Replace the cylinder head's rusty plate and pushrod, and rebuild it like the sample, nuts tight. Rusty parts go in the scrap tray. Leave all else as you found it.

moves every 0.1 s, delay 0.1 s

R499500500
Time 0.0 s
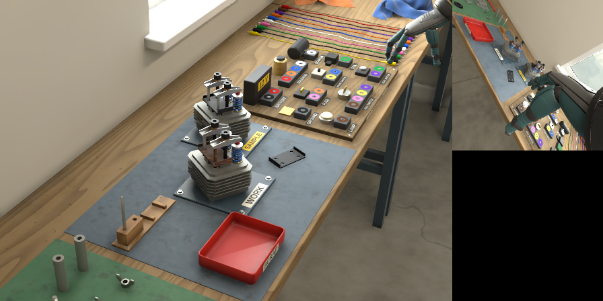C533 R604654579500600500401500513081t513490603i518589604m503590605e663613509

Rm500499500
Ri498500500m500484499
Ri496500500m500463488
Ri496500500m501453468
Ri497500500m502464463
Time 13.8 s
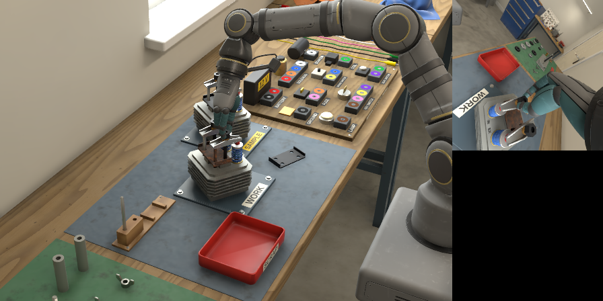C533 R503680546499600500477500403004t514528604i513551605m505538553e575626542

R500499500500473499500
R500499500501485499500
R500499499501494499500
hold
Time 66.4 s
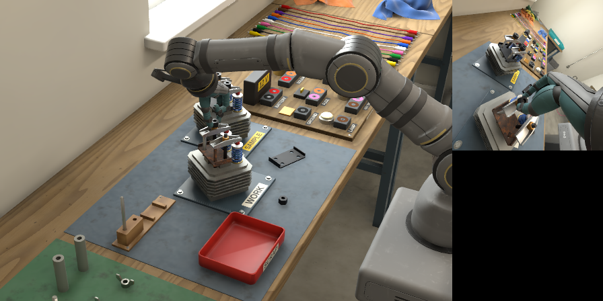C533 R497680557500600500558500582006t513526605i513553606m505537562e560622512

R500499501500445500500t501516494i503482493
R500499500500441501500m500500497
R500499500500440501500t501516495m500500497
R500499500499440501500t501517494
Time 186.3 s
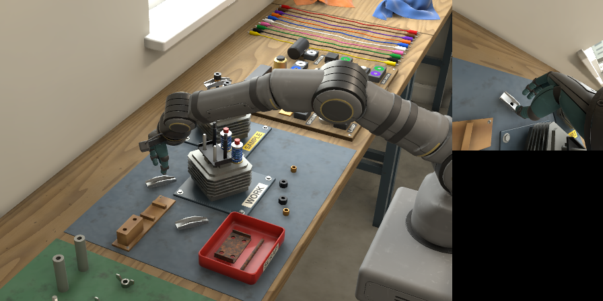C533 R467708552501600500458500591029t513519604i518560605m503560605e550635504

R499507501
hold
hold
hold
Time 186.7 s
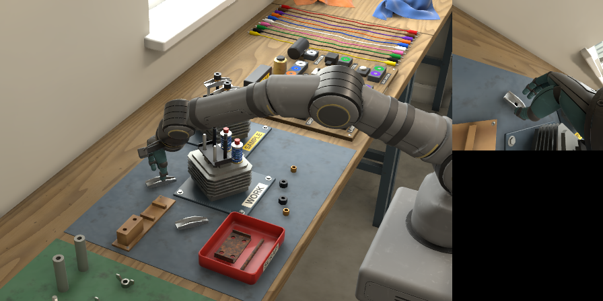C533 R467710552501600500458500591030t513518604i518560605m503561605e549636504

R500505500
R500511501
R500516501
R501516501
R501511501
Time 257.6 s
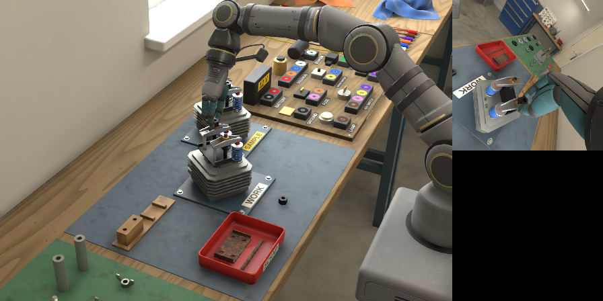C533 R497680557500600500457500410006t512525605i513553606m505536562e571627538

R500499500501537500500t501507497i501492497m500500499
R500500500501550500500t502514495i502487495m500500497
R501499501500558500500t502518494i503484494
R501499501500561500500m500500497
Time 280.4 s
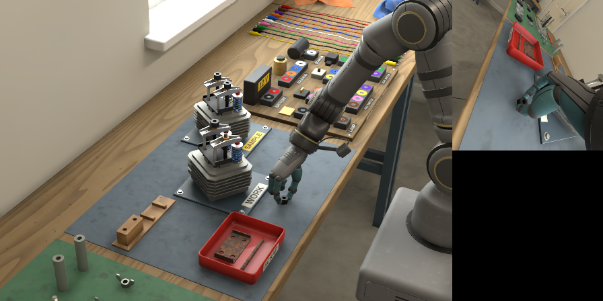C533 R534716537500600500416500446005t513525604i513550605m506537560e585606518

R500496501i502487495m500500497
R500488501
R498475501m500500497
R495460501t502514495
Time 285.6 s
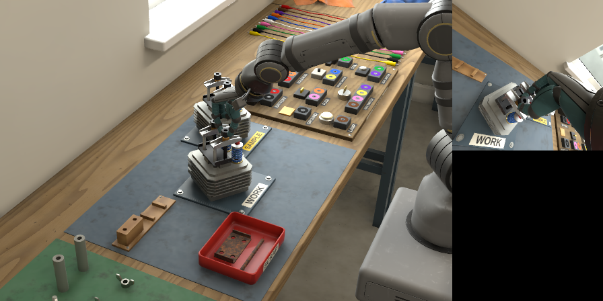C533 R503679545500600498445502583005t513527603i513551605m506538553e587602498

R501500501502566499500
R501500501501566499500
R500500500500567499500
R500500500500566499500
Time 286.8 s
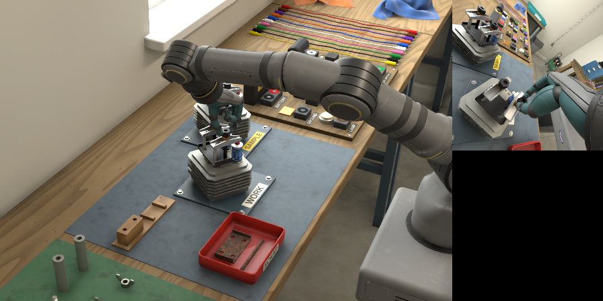C533 R503679546500600500585500553005t515527604i513551605m506538553e554628497

R500500500500487500500t500504499i501496499
R500500500500469500500t500499500i500501500
R499500501500451500500t500499500i500501500
R500500501500438500500t500498500i500501500
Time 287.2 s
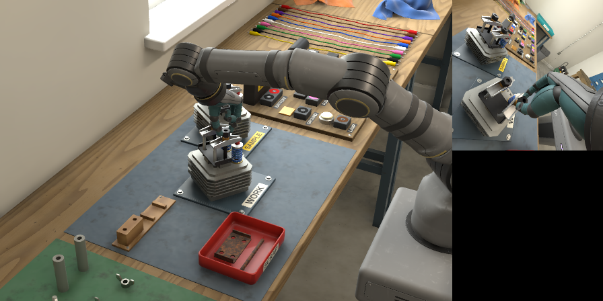C533 R503679546500600500565500576007t515526604i513553606m506538553e559622493

R500500501500433500500t500497500i500501500
R501500500500432500500t499495500i500504499m500500501
R501500500500432500500t498494500i500505499m500501503
R501500500500433500500t498497501i500504500m500499504
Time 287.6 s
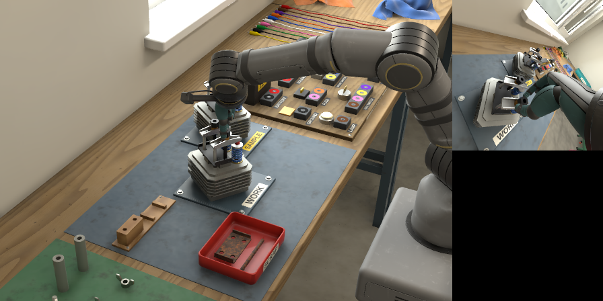C533 R503679546500600500490500599014t515521604i513557605m506538554e577607492

R500500500499435501500t498499500m499500505
R500499500499441501500t499501500m499500505
R500499501500448501500m500500503
R500499502500453501500m500500502e515496522
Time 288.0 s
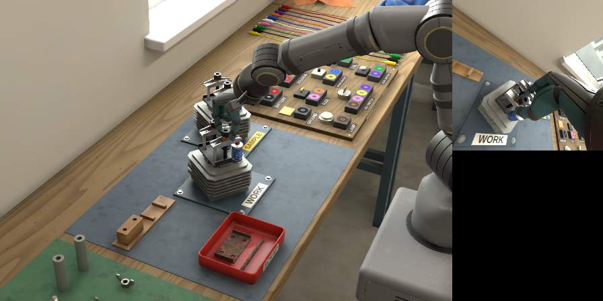C533 R503679545501600499426501567016t513520604i513559606m505538560e590601501

R500499502500455500500
R500499503500456500500m500500501e503501523
R499499501500454500500
R499499501499448501500m500500501
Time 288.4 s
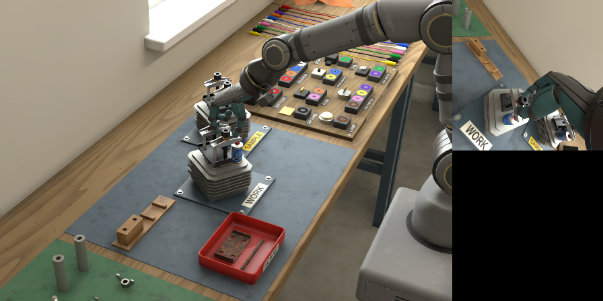C533 R503679546501600501402501520015t513520604i513559606m505538561e592601508

R498499500499440501500
R498499501499434501500m500499501
R499500501499432501500e470525542
R500500501499432500500
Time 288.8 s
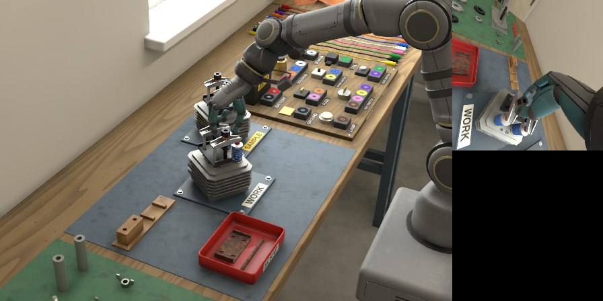C533 R503679545500600501414501449015t513520604i513559606m505537562e584607520

R501500501499433500500m500500501
R500500501500433500500
R500501500500435500500
R501501500500444500500
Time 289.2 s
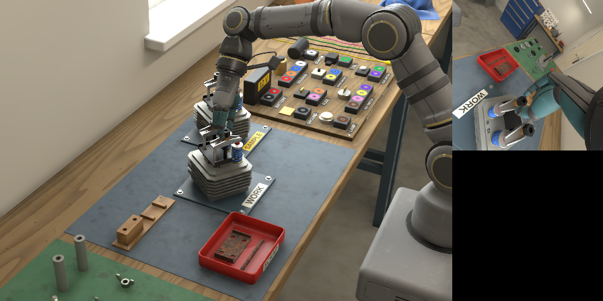C533 R503679545499600500478500402015t513520604i513559606m505537562e572621532

R501500501500457499500
R501499500500474499500
hold
R501499500500497500500
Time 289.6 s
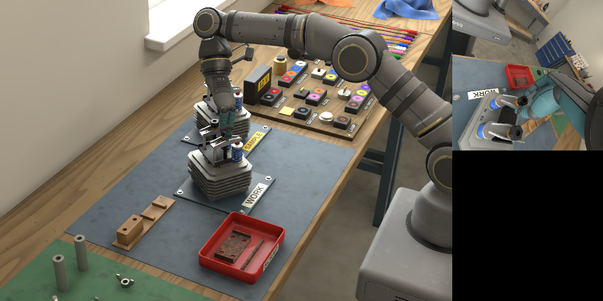C533 R503679546500600500518500402015t513520604i513559606m505537562e563631533

hold
hold
R500500500500505500500t500502500i500496500
R500500500500509500500t500504500i500494500
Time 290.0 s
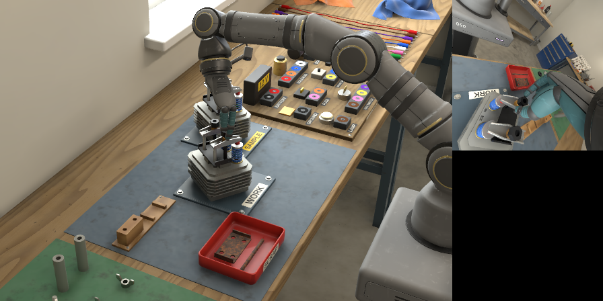C533 R503679545500600500517500401014t513521604i513558606m505537562e564630533

R500500501500510500500i500494500
R500499501500509500500t499504501i500494500
R500499501500514500500i500494500
R500499500500522500500t500504500i500499499
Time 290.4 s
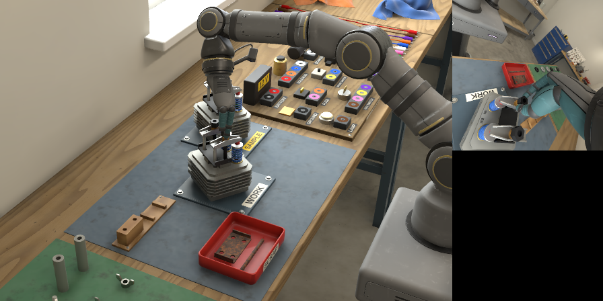C533 R503679545500600500505500400007t513525605i513552606m505537562e566627533

R500499501500538500500t500506499
R500500501500551500500i501493498
R501500500500560500500t501511497i502486497m500500498
R501499500500563500500t502516495i503480494m500500497
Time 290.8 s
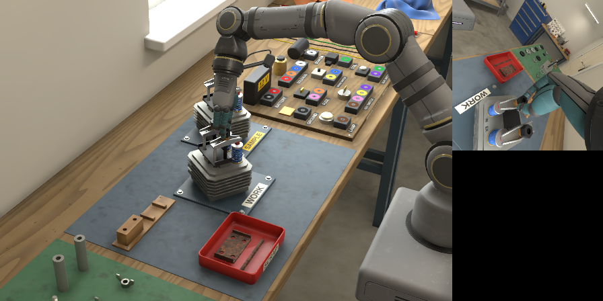C533 R503679545500600500453500412005t512526605i513551606m505537562e577615529

R501500501500564500500t503518494i503481493
R501500501500564500500m500500497
R501500501500563500500
R501500501501562500500t504517494m500500497
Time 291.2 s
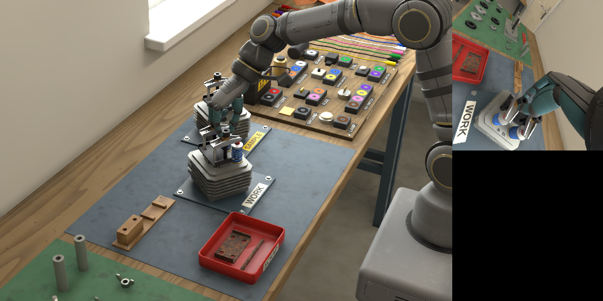C533 R503679546501600500405501470004t511527605i513551606m505537559e588605517

R501500500501557500500
R501500500501550500500e510492472
R501500499500545500500m500500498
R500500499500543500500e498499477
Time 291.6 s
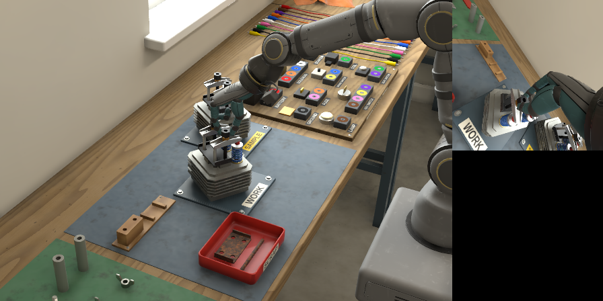C533 R503679546500600499406501533004t513527604i513551606m505537556e592601507

R500500499500543500500
R500500499501545499500m500500498
R500500500501552499500
R499500500502559499500
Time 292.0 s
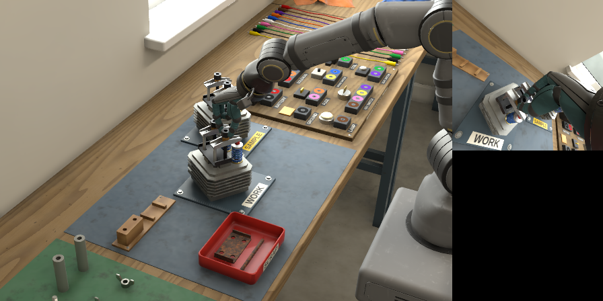C533 R503679546500600498437501577004t513528604i513552606m506537554e589602501

R499500500502563499500
R499499500502564499500
R499499500501564499500
R499499500501564499500
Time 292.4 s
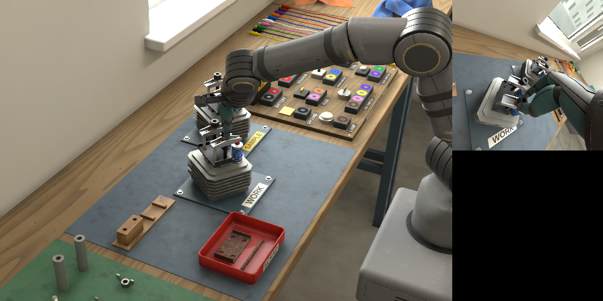C533 R503679546499600499508501600005t513527605i513551606m506537554e575608494

R499500500500564498500
R499500499500560498500
R499500499500552499500
R499500500500539499500
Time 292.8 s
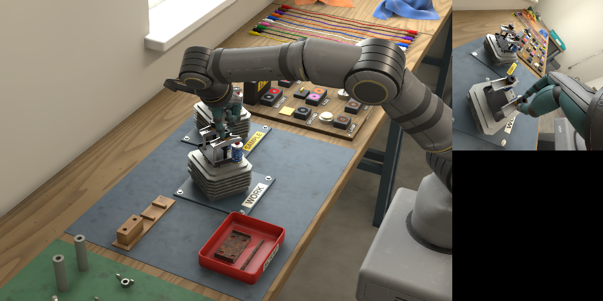C533 R503679546499600500572501569005t512526605i513550606m506537554e558622496

R499500500500523499500
hold
hold
hold
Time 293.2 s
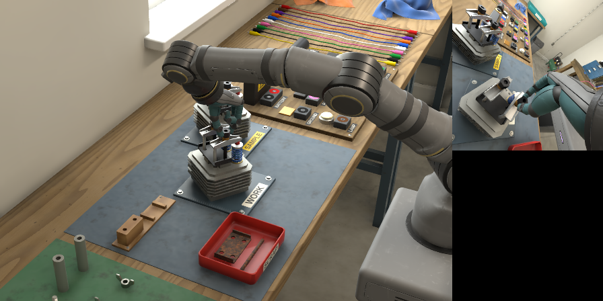C533 R503679546500600500585500553005t512527604i513550606m506537554e555627499

R499500500500495499500t503511497i502488496m500500499
R499500500500487500500t501503499i501497499m500500499
R499499500500468500500t500499500i500501500m500500501
R500499500500450500500t500499500i500501500m500500501
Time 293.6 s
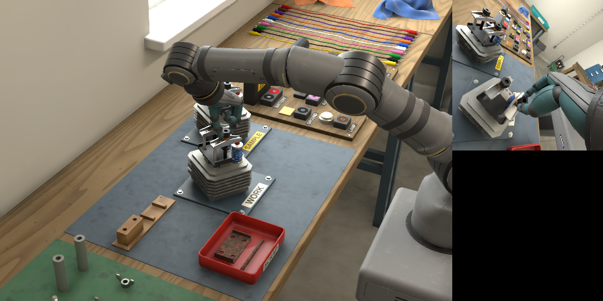C533 R503679546499600500577501564006t512525605i513552606m506537553e557624497

R500499500500438499500t500498500i500501500
R501499500500434499500t500497500i500502500
R500500500500433500500t500493500i500507499m500500502
R500500500500432500500m500501503
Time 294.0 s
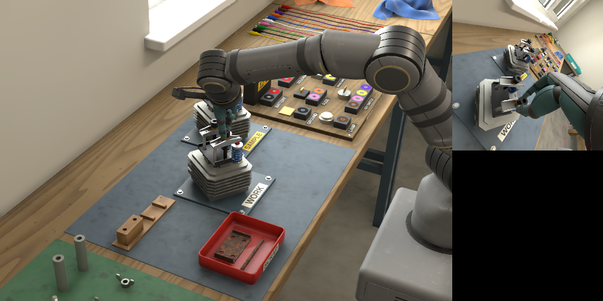C533 R503679546500600500511500599012t512522605i513555606m506537554e573609494

R500501500500433501500t501498499i500504499m500500504
R500500500500434500500t501501500m500500505
R500500500500441501500i500499500
R500499501500448501500m500499504
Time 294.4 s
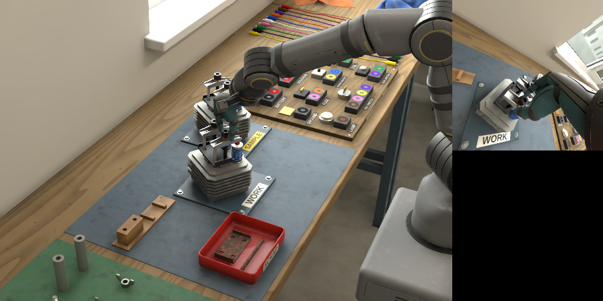C533 R503679545501600500437501577016t513520605i513559605m506537560e589602500

R500500502500454501500e514496519
R500499502500456500500
R500500502500457500500e503501523
R499499501499456500500
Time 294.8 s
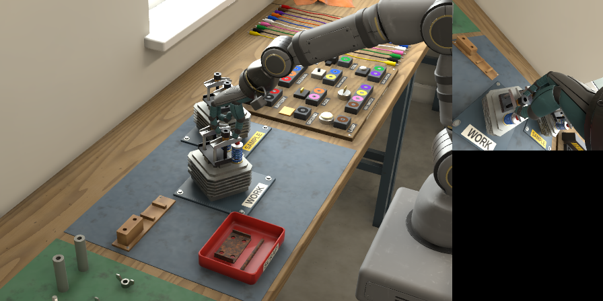C533 R503679545501600501406501534015t513520605i513559605m506536562e593601507

R499500501499449500500
R498499501499441501500
R498499501499434501500
R499499501499432501500
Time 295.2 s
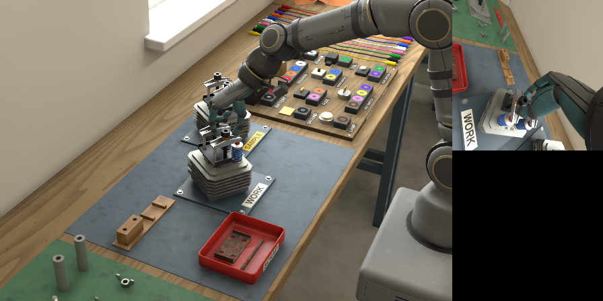C533 R503679545500600501405501469015t513520605i513559605m506536562e588604517

R500500500499432500500
R501501501499433500500
R501501501500433500500
R500501501500434500500
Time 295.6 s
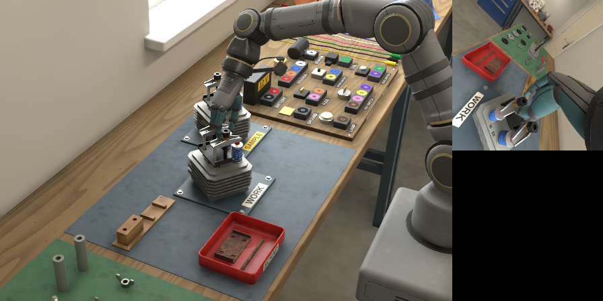C533 R503679545500600500457500410015t513520605i513559605m506536562e577616531

R500500500500443500500
R500500501500455499500
R501499500500473499500
hold
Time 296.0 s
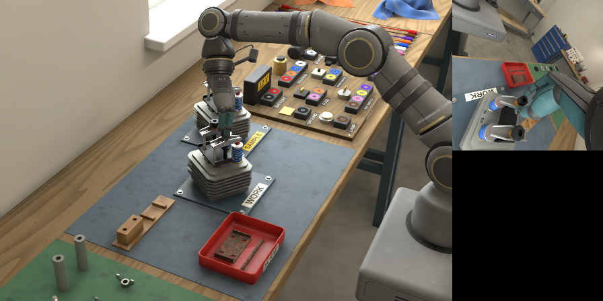C533 R503679546500600500515500401015t513520605i513559605m506536562e564630534

R501499500500497500500
hold
hold
R500500500500496500500t500503500i500498500
R500500500500492500500t500506500i500495500
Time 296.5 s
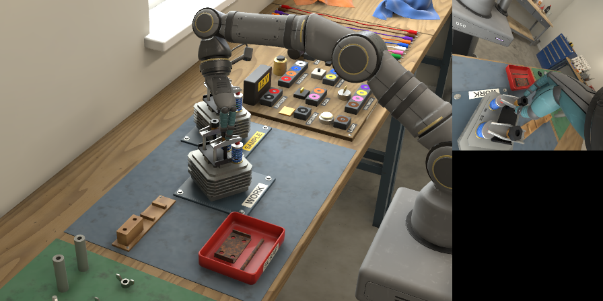C533 R503679546500600500518500402015t513520605i513559605m506536562e564631534

R500500500500494500500
R500500501500500500500t500505500i500495500
R500499501500512500500t500505500i500495500
R500499500500523500500t500501500i500495500
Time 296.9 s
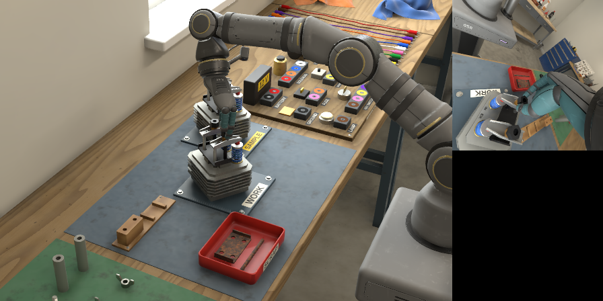C533 R503679546500600500523500403007t513526605i513554605m506536562e563632534

R501499500500539500500t500504499i500497499
R501499500500553500500t501510497i501491497m500500498
R501499501500562500500t502517494i502486494m500500497
R501499500500566500500t503518493i503485494
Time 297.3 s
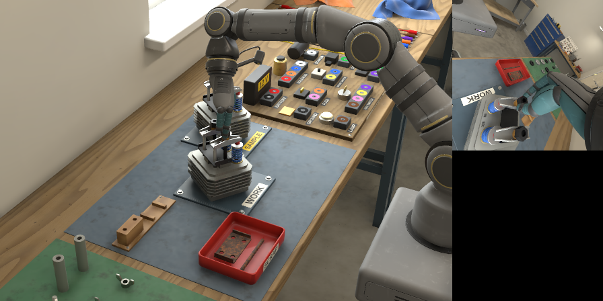C533 R503679545500600500475500403005t512526605i513552605m506536561e575618532

R500499500500566500500t503518494i503484494m500500497
R500499500500567500500m500500497
R501499500500566501500
R501499500500565501500t504518494m500500497
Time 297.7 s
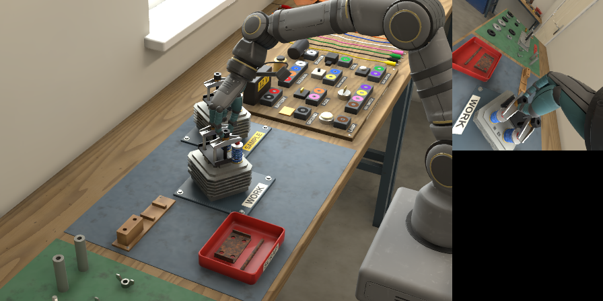C533 R503680546501600500413501450004t511527604i514551605m506537558e587606520

R501499500500560500500
R500500500500554500500
R500500500501549500500t505516494m500500498e506494473
R500499499501546500500
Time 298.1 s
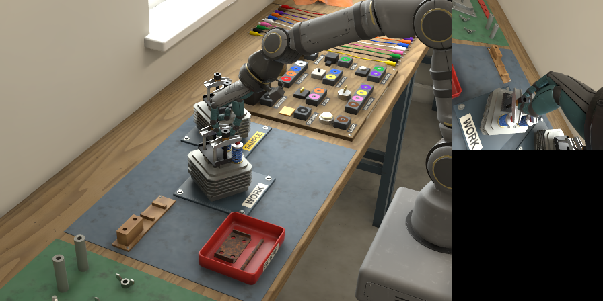C533 R503680546501600499402501519003t512528604i514552605m506537555e593601509

R499499499500544500500e495499476
R499500499500546500500m500501499
R499499499501552500500
R499499500502558499500
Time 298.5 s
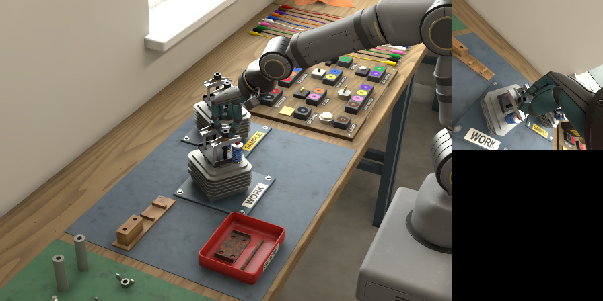C533 R503680545500600498426501568004t513529604i514553605m506537553e590602502

R499499501502563499500
R498499501502565499500
R498499501502567499500
R499499500501567499500
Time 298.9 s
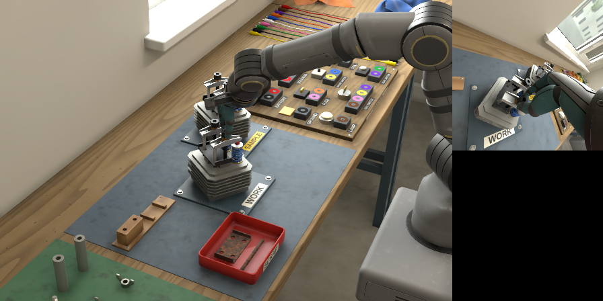C533 R503680546500600499492501600004t513527604i514551605m506538553e576608495

R499499500501567499500
R499499500500564499500
R499499500500555499500
R499499501500542499500
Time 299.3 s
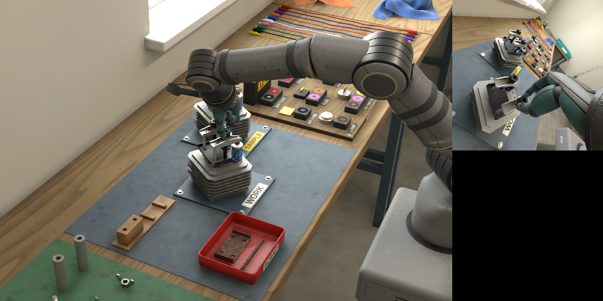C533 R503680545499600500565501576004t513527604i514551605m506538553e559622497

R500499501500524499500
R500499501500511499500
R500499500
hold
